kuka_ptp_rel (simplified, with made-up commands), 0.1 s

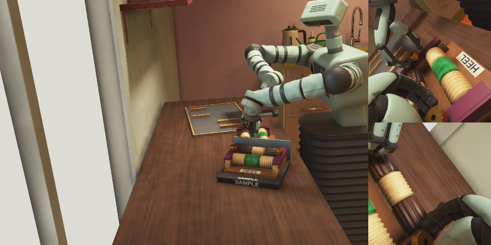R joints 109 19 -88 103 87 -95 131, 431 120 69, -1 -1 -100, 98 20 -1, 36, tips 13 14 105, 20 63 105, 5 63 105. L joints 85 90 -87 106 152 -65 -54, 444 287 68, -1 1 -100, -3 100 1, 37, tips 13 -14 105, 20 -64 106, 5 -64 105. Torso joints 211. Base. Camera 610 1730 625, 7 -95 -31, -100 -5 -8

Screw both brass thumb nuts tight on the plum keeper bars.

R: PTP_REL {A1 -3.19, A2 2.59, A3 2.11, A4 0.38, A5 -2.50, A6 7.92, A7 -16.20}
R: GRIP(36.7)
L: PTP_REL {A1 1.16, A2 2.40, A3 -1.87, A4 4.42, A5 -10.88, A6 7.82, A7 14.48}
L: GRIP(37.1)
